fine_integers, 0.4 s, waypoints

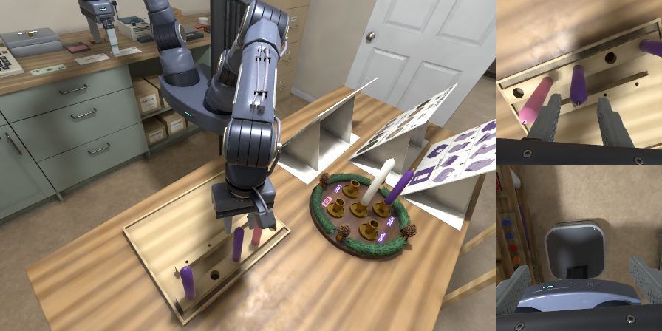R 373 -58 336, 0 0 -100, 0 -100 0, 110. L 441 621 180, 1 0 -100, 87 -49 1, 40. Base. Camera 667 812 643, -55 -46 -69, -70 71 9
37251,-5771,33623,31404,-5,-29,11000,44146,62143,17976,27038,15895,109,3984,0,0,0

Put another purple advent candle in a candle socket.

37252,-5749,33628,31412,-3,-16,11000,44120,62136,13283,26966,16021,1,3984,-6,6,-1
